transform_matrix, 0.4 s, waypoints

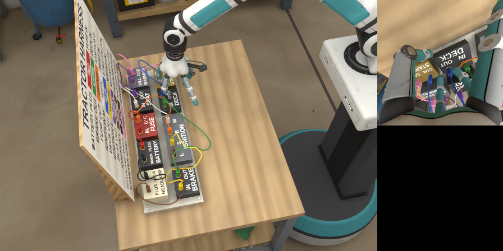R 669 -149 77, 8 2 -100, 98 17 8, 60, tips 0 -38 147, 113 -37 129, 22 31 147, -22 31 146, -113 -36 129. Base. Camera 731 747 1171, -6 -55 -84, -98 18 -5
matrix: -0.173 0.981 0.083 0.669 0.985 0.173 0.017 -0.149 0.002 0.085 -0.996 0.077; gripper: 0.060; thumb: 0.000 -0.038 0.147; index: 0.113 -0.037 0.129; middle: 0.022 0.031 0.147; ring: -0.022 0.031 0.146; little: -0.113 -0.036 0.129
base: 0.000 0.000 0.000

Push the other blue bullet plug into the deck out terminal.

matrix: -0.173 0.981 0.083 0.640 0.985 0.173 0.017 -0.148 0.002 0.085 -0.996 0.163; ring: -0.022 0.031 0.147
